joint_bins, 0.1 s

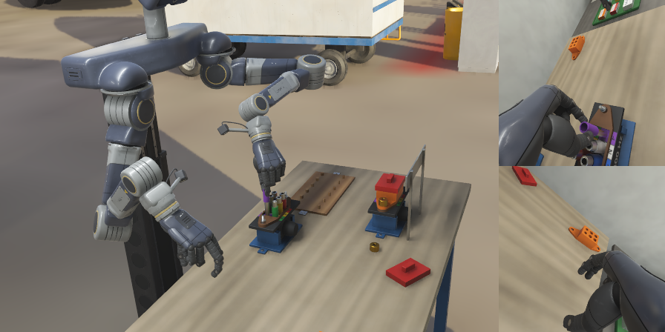R joints 90 25 -52 116 40 -95 -19, 383 -393 1006, 0 0 -100, 100 1 0, 69, tips 15 5 125, 24 88 126, 6 89 126, -10 40 66, -21 39 60. L joints 28 83 -104 123 44 -62 63, 356 -17 1013, 1 0 -100, -72 70 -1, 6, tips 16 -32 124, 16 -60 125, 6 -45 62, -10 -43 56, -22 -42 51. Torso joints 666. Base. Camera 992 -1176 1668, -47 79 -40, 87 48 -7

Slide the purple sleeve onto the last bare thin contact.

128 127 128 128 128 128 127 184 128 128 128 128 128 128 128 128 128 128 128 128 128 128 128 128 125 122 126 121 131 130 0 128 128 128 128 128 128 128 128 128 128 128 128 128 128 128 129 128 128 128
